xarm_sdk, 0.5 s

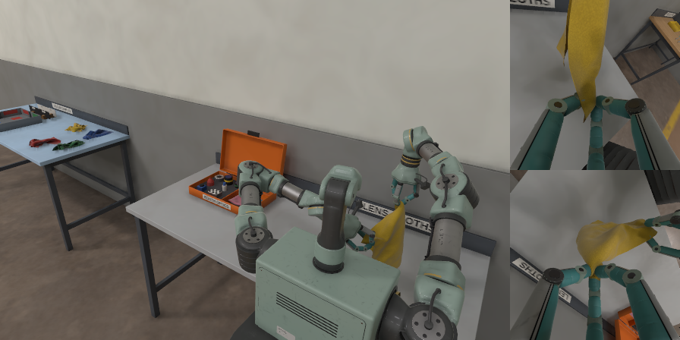R 595 -5 344, -1 5 -100, -40 92 5, 2, tips 0 -11 144, 7 4 143, -7 3 143. L 453 31 231, 47 -62 -63, -6 -74 67, 0, tips 0 8 143, 8 -3 143, -8 -2 142. Base. Camera -548 -226 966, 72 54 -43, 60 -80 1
right.set_servo_cartesian([595.1, -5.0, 344.3, 177.3, 0.6, -156.7])
right.set_gripper_position(10)
right.move_thumb(0.0, -11.4, 144.3)
right.move_index(6.7, 4.1, 143.0)
right.move_middle(-6.7, 2.9, 142.8)
left.set_servo_cartesian([452.6, 31.5, 230.7, 133.0, -22.7, 17.7])
left.set_gripper_position(3)
left.move_thumb(0.0, 8.5, 142.7)
left.move_index(7.8, -3.1, 142.7)
left.move_middle(-7.6, -1.6, 142.3)
base.move(0.0, 0.0, 0.0)

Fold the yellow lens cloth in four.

right.set_servo_cartesian([610.7, -18.7, 327.1, 176.1, -1.1, -172.6])
right.set_gripper_position(3)
right.move_thumb(0.0, -0.9, 138.8)
right.move_index(-6.1, -3.5, 134.6)
right.move_middle(7.3, -4.1, 133.8)
left.set_servo_cartesian([456.0, 62.9, 259.6, 147.9, -17.2, 19.8])
left.set_gripper_position(0)
left.move_thumb(0.0, 0.7, 138.3)
left.move_index(-4.9, 2.9, 135.0)
left.move_middle(4.9, 3.2, 135.2)
base.move(0.0, -0.1, 0.0)
